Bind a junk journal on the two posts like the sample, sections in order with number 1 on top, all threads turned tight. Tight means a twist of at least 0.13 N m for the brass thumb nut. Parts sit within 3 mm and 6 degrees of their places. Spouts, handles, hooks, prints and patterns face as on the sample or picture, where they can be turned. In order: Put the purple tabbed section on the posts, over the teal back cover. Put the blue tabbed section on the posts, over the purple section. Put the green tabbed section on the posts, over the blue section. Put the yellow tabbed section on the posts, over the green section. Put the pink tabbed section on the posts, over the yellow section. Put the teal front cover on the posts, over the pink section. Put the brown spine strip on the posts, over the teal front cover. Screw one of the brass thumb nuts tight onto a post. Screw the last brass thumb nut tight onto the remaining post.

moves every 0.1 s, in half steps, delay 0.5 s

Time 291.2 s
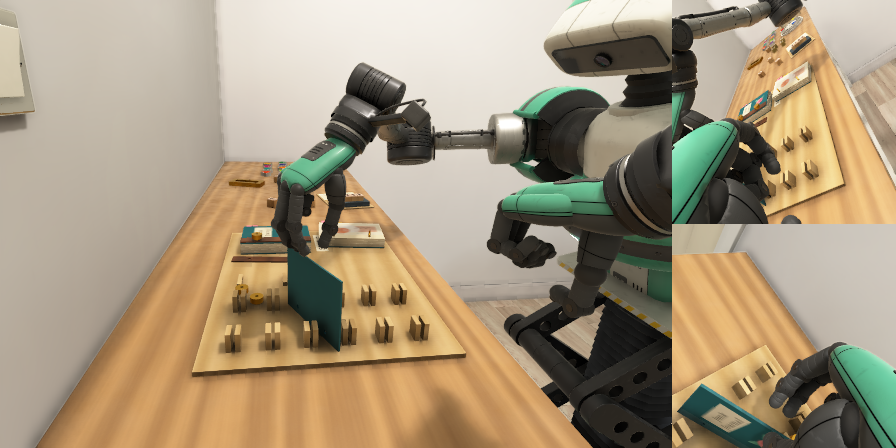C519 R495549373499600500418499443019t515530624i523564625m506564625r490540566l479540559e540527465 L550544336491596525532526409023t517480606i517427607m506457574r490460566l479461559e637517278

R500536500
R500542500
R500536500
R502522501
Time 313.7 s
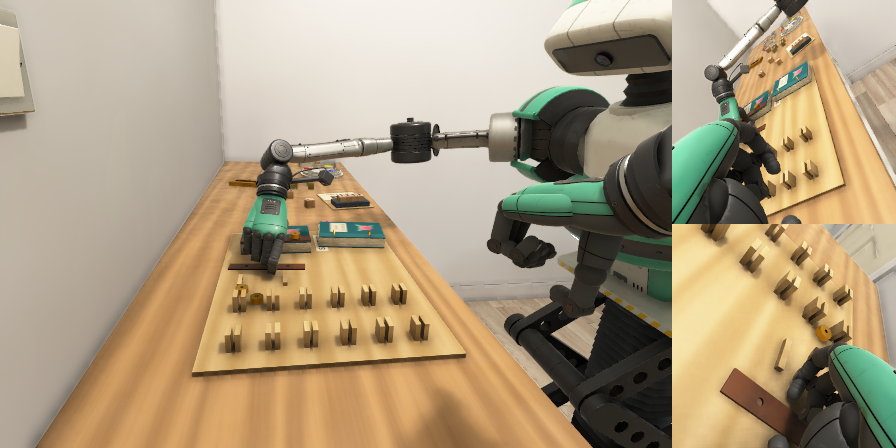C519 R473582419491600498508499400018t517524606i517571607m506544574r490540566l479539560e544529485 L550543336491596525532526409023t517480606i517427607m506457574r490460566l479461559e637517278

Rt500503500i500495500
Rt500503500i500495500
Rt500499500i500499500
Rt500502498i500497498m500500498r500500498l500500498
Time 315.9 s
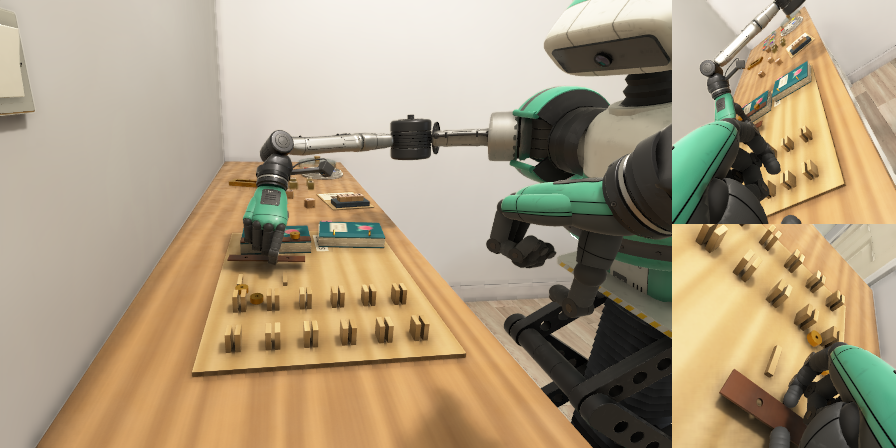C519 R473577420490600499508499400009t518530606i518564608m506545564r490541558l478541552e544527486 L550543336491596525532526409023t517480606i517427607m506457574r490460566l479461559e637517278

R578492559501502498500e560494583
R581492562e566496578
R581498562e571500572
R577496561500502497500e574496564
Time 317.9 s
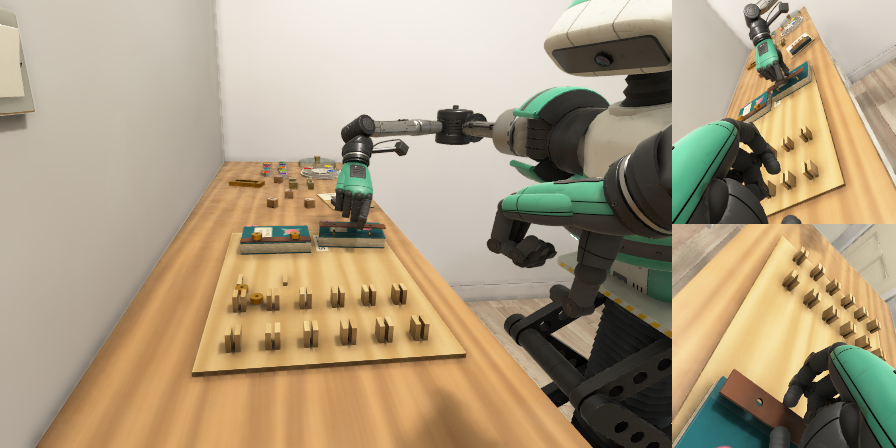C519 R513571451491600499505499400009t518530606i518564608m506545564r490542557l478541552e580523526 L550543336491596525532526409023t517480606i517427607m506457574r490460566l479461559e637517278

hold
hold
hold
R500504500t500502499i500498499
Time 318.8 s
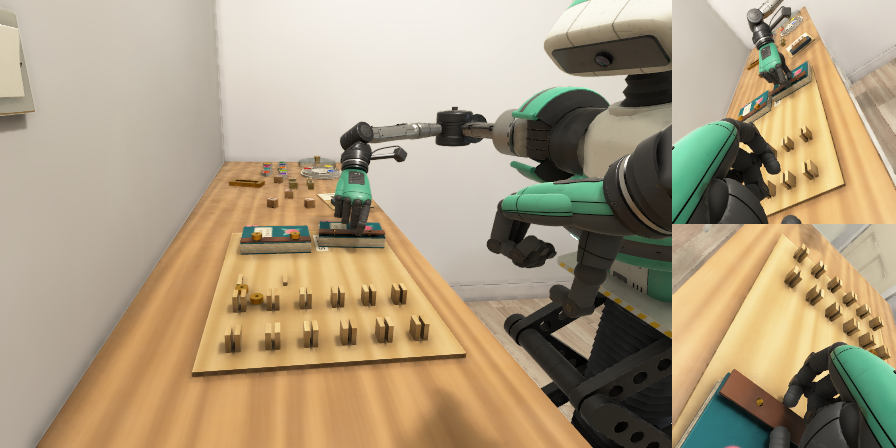C519 R513574451492600497504497400009t518530606i518564608m506545564r490542557l478541552e580523526 L550543336491596525532526409023t517480606i517427607m506457574r490460566l479461559e637517278

R500474497t497488501i498513500m500499507r501497504
R495454494500502500500t497486507i498516507m500499507r500499506
R485452476t498486514i498516516m500500505r500501504l500500502
R473464459501504498500t500485515i499511515r500501503
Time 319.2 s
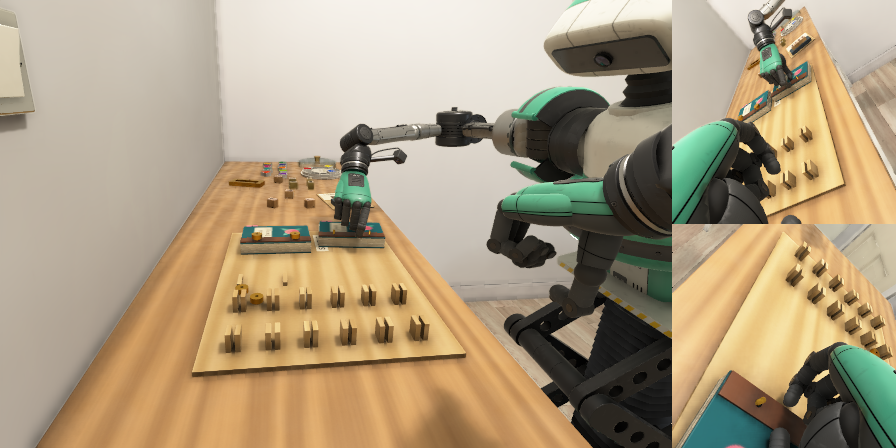C519 R513576451492600497504497400011t517528606i518565608m506545564r490542557l478541552e580524526 L550543336491596525532526409023t517480606i517427607m506457574r490460566l479461559e637517278

R459476441504508498500t502489510m500500502r500500502l500500502e441490462
R452482428505508496500i500504502m500500501r500500502
R448486420502508497500t501498501l500500502
R446490419502510497500
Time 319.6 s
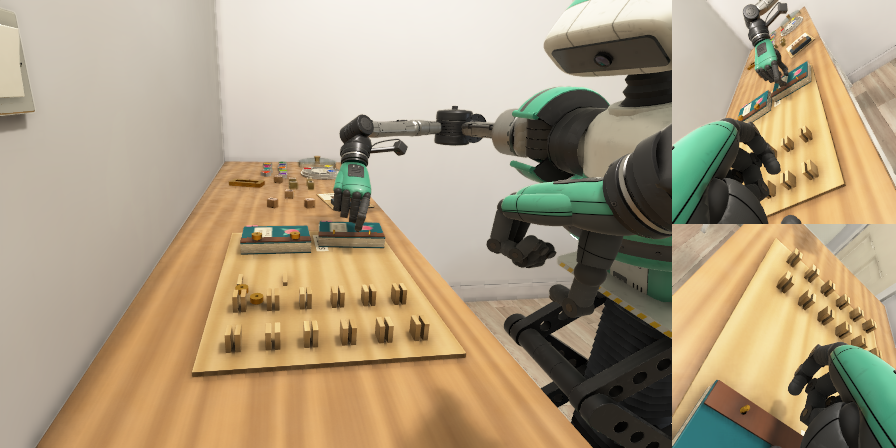C519 R512569450492600497503497400033t515514612i515582614m506543571r490539563l478540555e579523526 L550543336491596525532526409023t517480606i517427607m506457574r490460566l479461559e637517278

R445490418504510498500t499499500l501499502
R443492416504510498500t499500500e438488423
R445496418502508497500e445488418
R445500418501508498500e450492414
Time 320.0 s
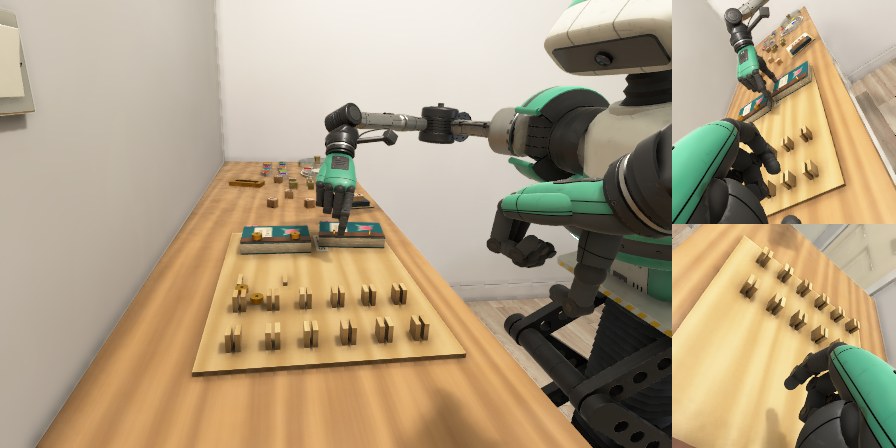C519 R503564436495600500498500400052t516501625i515592625m506543574r490540566l478540557e567521518 L550543336491596525532526409023t517480606i517427607m506457574r490460566l479461559e637517278

R446508419503508500500
R447518422503506500500
R447528422502504501500
R452536428500504500500
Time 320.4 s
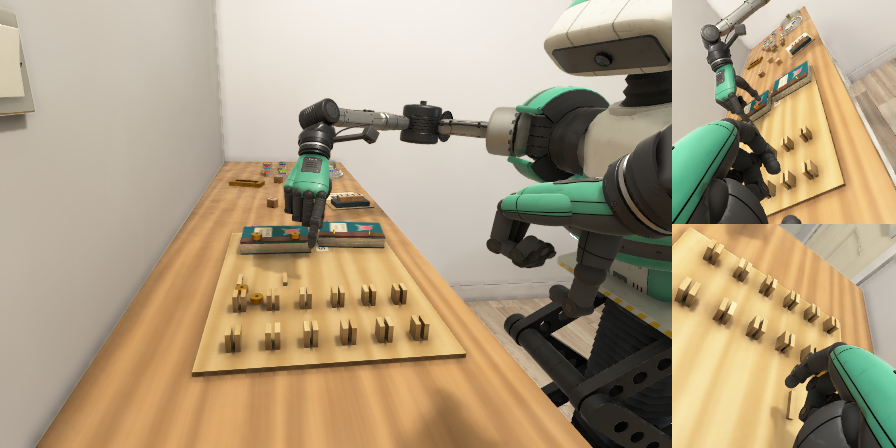C519 R491562418498600503491503400053t515500625i515593625m506543574r490540566l479539560e552520502 L550544336491596525532526409023t517480606i517427607m506457574r490460566l479461559e637517278

R473526457
R491510486
hold
hold
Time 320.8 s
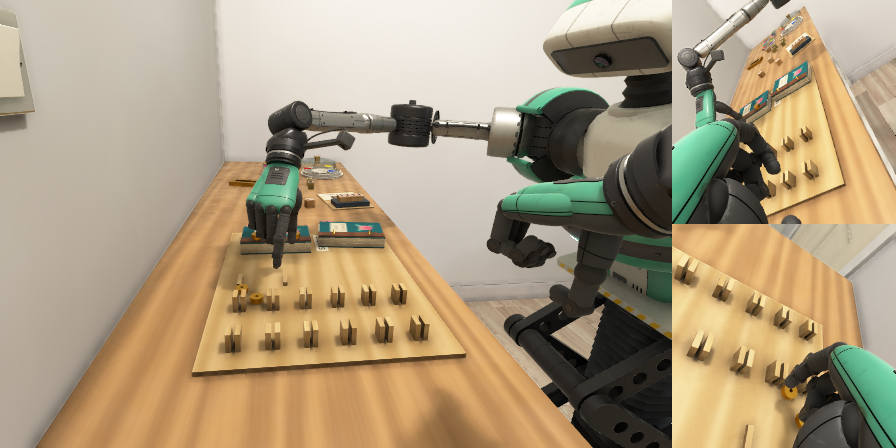C519 R480565401500600505486505401053t515500625i515593625m506543574r490540566l479539560e542519482 L550543336491596525532526409023t517480606i517427607m506457574r490460566l479461559e637517278

hold
hold
R499500502
hold
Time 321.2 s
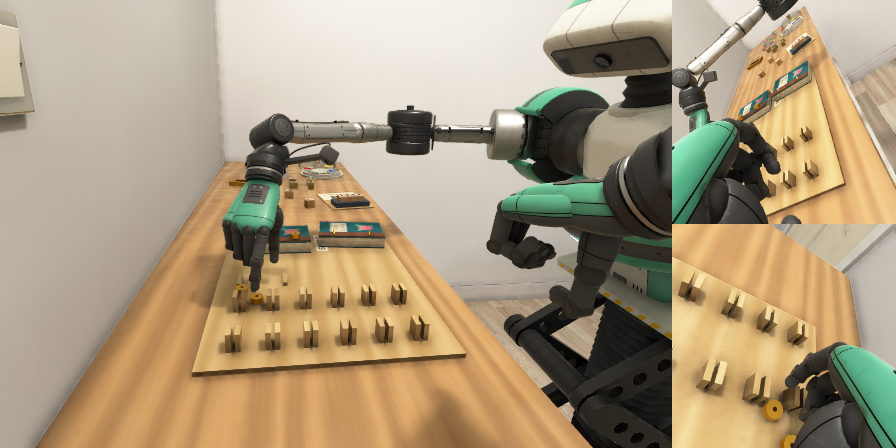C519 R474569393501600505485505401053t515500625i515593625m506543574r490540566l479539560e540522468 L550543336491596525532526409023t517480606i517427607m506457574r490460566l479461559e637517278

hold
R500500500
hold
hold
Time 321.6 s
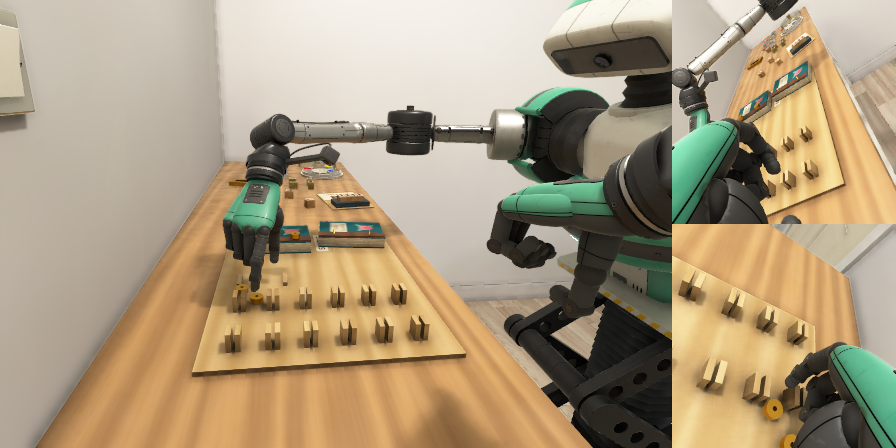C519 R474569393500600505485505401053t515500625i515593625m506543574r490540566l479539560e540522468 L550544336491596525532526409023t517480606i517427607m506457574r490460566l479461559e637517278

R500516500
R502534501
R502538501
R500528503
R500514510502500501500e502500507
R498504519e502494514
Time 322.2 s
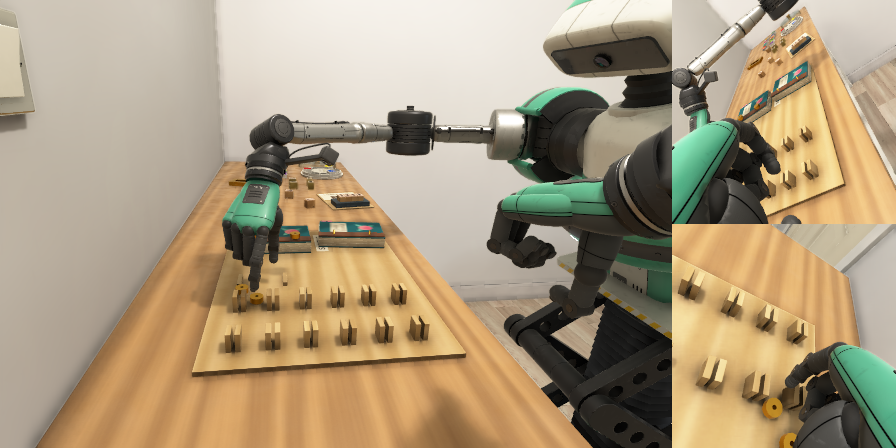C519 R474569393500600505485505401053t515500625i515593625m506543574r490540566l479539560e540522468 L550543336491596525532526409023t517480606i517427607m506457574r490460566l479461559e637517278

R496498525e502496517
R497500528
R495498529
R497500530
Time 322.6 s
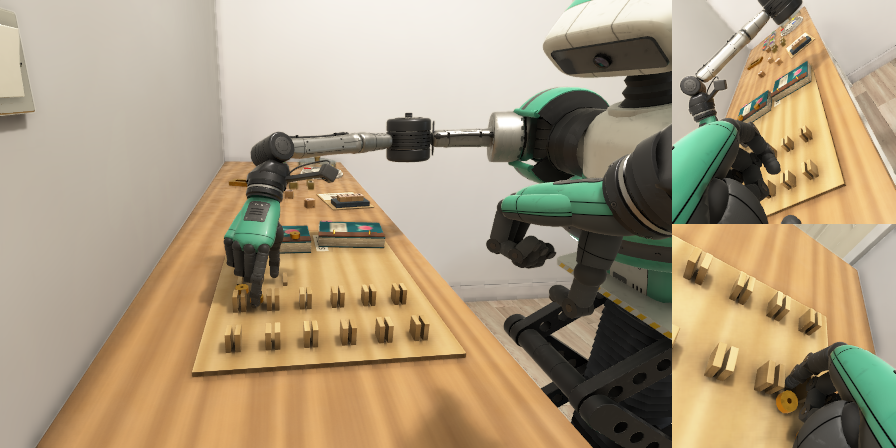C519 R474577393500600505485505401053t515500625i515593625m506543574r490540566l479539560e540526468 L550544336491596525532526409023t517480606i517427607m506457574r490460566l479461559e637517278

R499500532
R497500533
R497498533
R498496529
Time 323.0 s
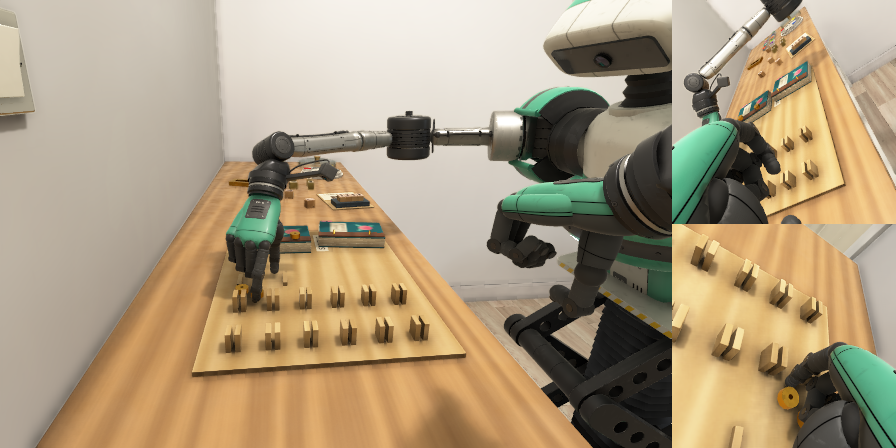C519 R473577399500600505485505401053t515500625i515593625m506543574r490540566l479539560e540525471 L550543336491596525532526409023t517480606i517427607m506457574r490460566l479461559e637517278

R499486517
R500476503
R501468496
R502470494
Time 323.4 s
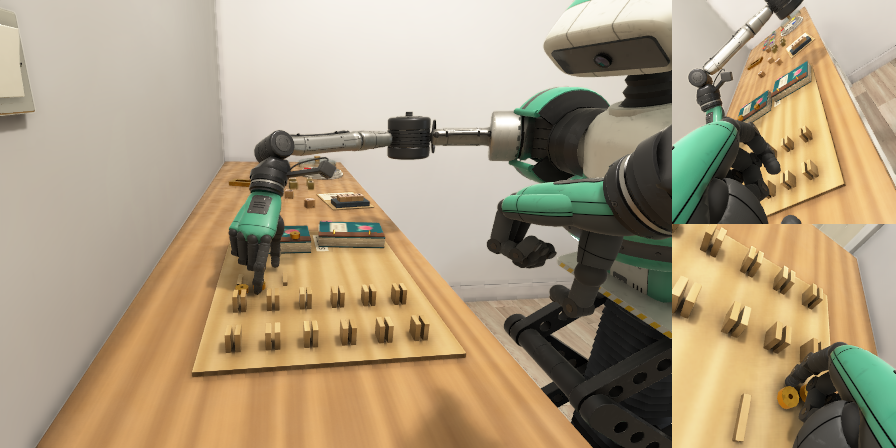C519 R473577406500600505485505401053t515500625i515593625m506543574r490540566l479539560e541525476 L550543336491596525532526409023t517480606i517427607m506457574r490460566l479461559e637517278

R501482496
hold
hold
hold
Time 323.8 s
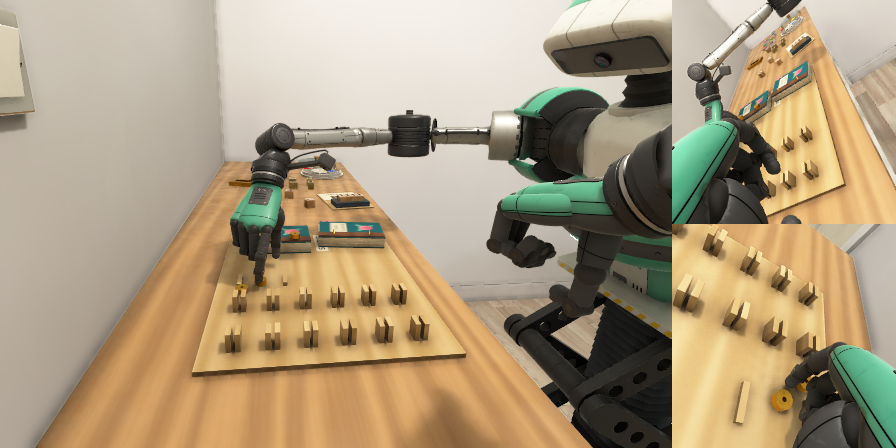C519 R473573409500600505485505401053t515500625i515593625m506543574r490540566l479539560e542525479 L550543336491596525532526409023t517480606i517427607m506457574r490460566l479461559e637517278

Rt500498499i501502500m500500504
Rt500495500i504506501m499505523
Rt500491499i506508500m499528544
Rt500490499i507509499m500552543
Rm501554524
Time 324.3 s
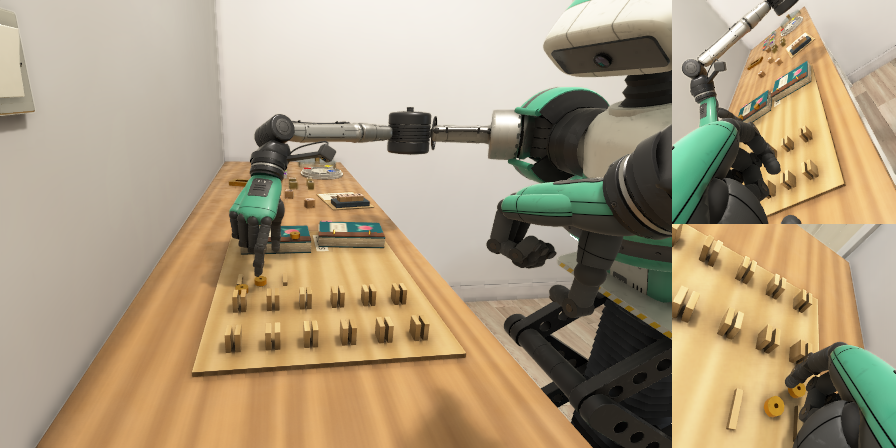C519 R473570408500600505485505401053t515500625i515593625m506543574r490540566l479539560e541523478 L550544336491596525532526409023t517480606i517427607m506457574r490460566l479461559e637517278

Ri503505498m501533505
Rt500499500m501515500
hold
R500498500500502500500t500502501i500499500m500496500
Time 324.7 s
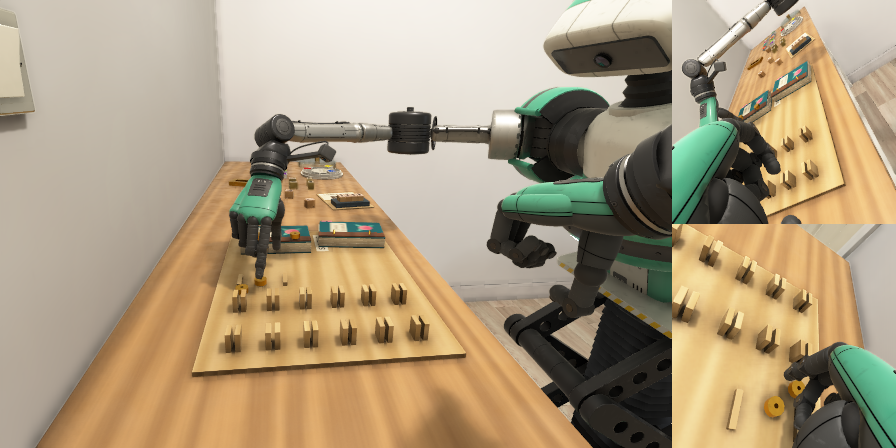C519 R473570408500600505485505401071t515493624i520600626m505559612r490540566l479539560e541523478 L550543336491596525532526409023t517480606i517427607m506457574r490460566l479461559e637517278

R496496495499514502500t500508502i500494500m500489500e503490510
R493492490499526502500t500512501i500492499m500489500
R492490487497530500500t500513501m500488500
R491492486499532502500i501492499m500488500
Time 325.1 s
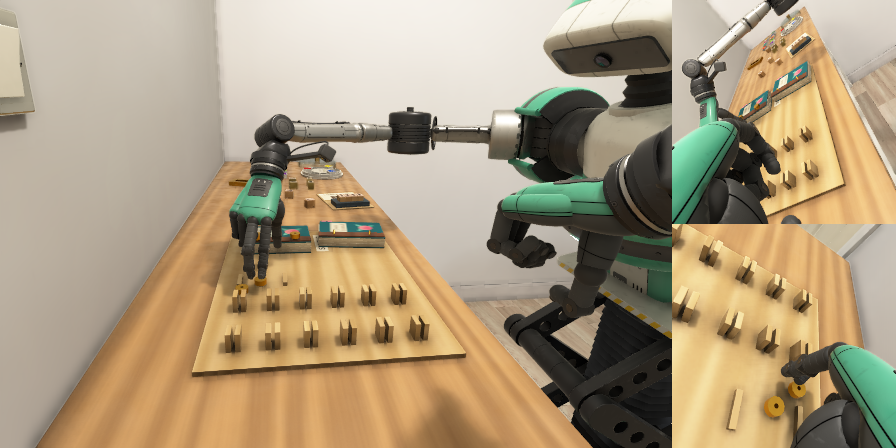C519 R473570408500600505485505401096t515488623i523602625m506603625r490540566l479539560e541523478 L550543336491596525532526409023t517480606i517427607m506457574r490460566l479461559e637517278

R491494486499532502500i501489500m500488500
R491494486499532502500t500503498i500487500m500488500
R491494486499532502500t500507499i500488500m500488500
R491496486499532502500t500509500i500489500m500495500e501480496
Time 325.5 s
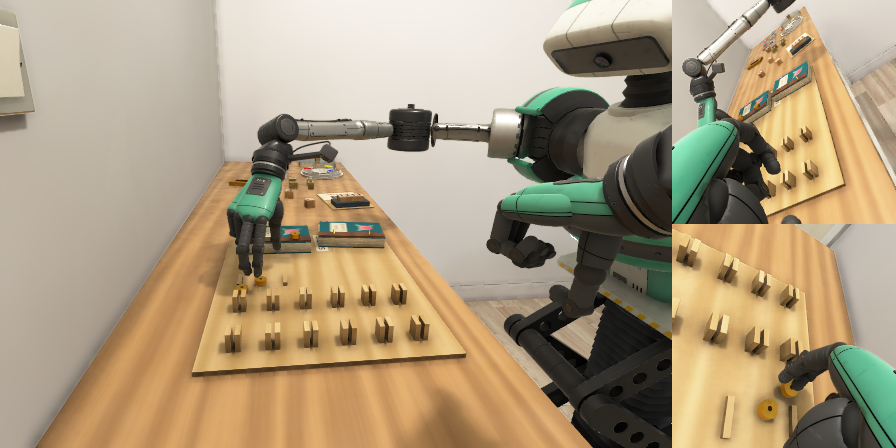C519 R472569406500600505472504404082t515497625i523593626m506594625r490540566l479539560e542521479 L550543336491596525532526409023t517480606i517427607m506457574r490460566l479461559e637517278

R492498487499530502500t500511500i500495500m500495500
R492498487499530502500t500511500i500496500m500496500
R492502487499532502500t500506500i500499500m500499500
R491500486499532502500t500503499i500496499m500496499r500500499
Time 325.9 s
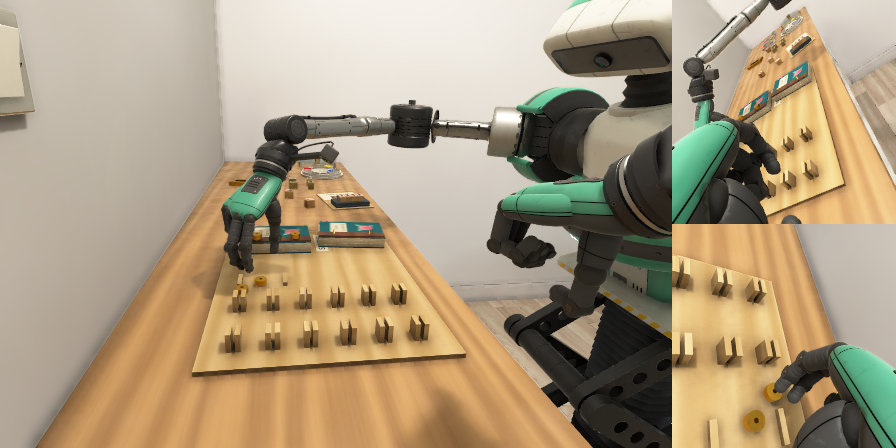C519 R469568403500600504450503413058t515506625i524580625m506578626r490540566l479539560e542519480 L550543336491596525532526409023t517480606i517427607m506457574r490460566l479461559e637517278

R491500486499532502500t500501500i500499500m500499500r500501500
R491502486499532502500t500502500m500499500r500501500
R492502487499532502500t501509499i499497500m500497499r500500499l500500499
R492500487499532502500t500501500i499500500m500501500r500499500l500499500e497484478
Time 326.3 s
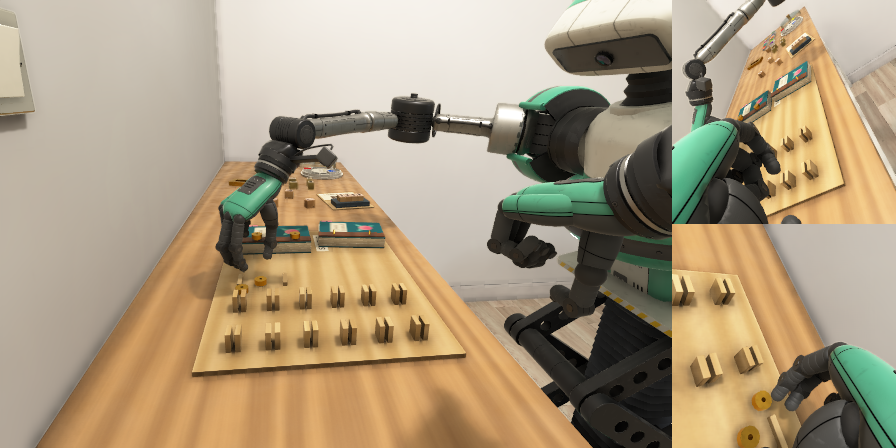C519 R468568400500600502431502427037t515519625i524571625m506571626r490540566l479539560e542516479 L550544336491596525532526409023t517480606i517427607m506457574r490460566l479461559e637517278

R492502487499532502500t499500500i500501500e496484472
R492502487499530502500t499498500r500500501
R494498491499518502500
Rl500501500
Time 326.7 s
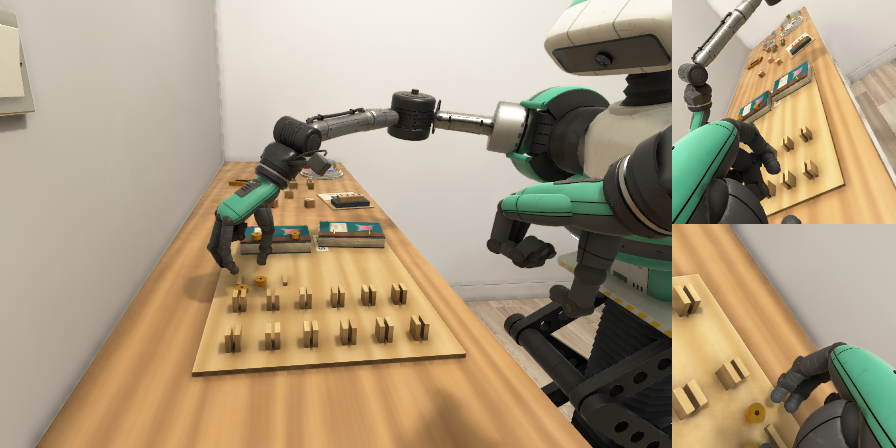C519 R466568397500600501417500444034t515521624i524570625m506570625r490541566l479539560e541514475 L550543336491596525532526409023t517480606i517427607m506457574r490460566l479461559e637517278

hold
R502500501
hold
Lt512493503i499492504m500500506r500500501
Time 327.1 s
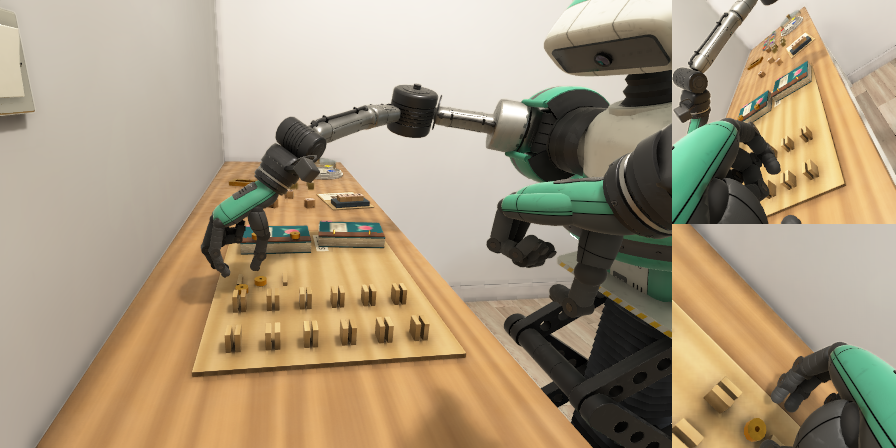C519 R464568394499600500406499466032t515523624i523570625m506570625r490540566l479538560e541511470 L550543336491596525532526409023t517480606i517427607m506457574r490460566l479461559e637517278

Lt536475501i500467508m498490531r500502514l500501504
Lt548455490i503449501m497447550r496476546l496493529
Lt536442475i509446486m498403527r493425547l487458544
Lt507442466i508468485m500405492r493397510l478425523
